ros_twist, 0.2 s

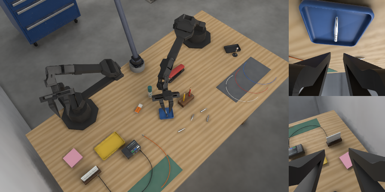R 200 -547 296, 71 -28 -64, -35 -93 1, 35. L 397 -88 50, 58 -33 -75, 50 87 1, 18. Camera 871 -546 1265, -44 30 -85, 62 78 -5

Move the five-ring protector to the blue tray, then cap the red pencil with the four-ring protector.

right_twist: {linear: {x: 0.059, y: 0.108, z: 0.064}, angular: {x: 0.07, y: -0.07, z: 0.51}}
right_gripper: {position: 0.022}
left_twist: {linear: {x: -0.010, y: 0.029, z: 0.171}, angular: {x: -0.07, y: -0.01, z: 0.05}}
left_gripper: {position: 0.018}
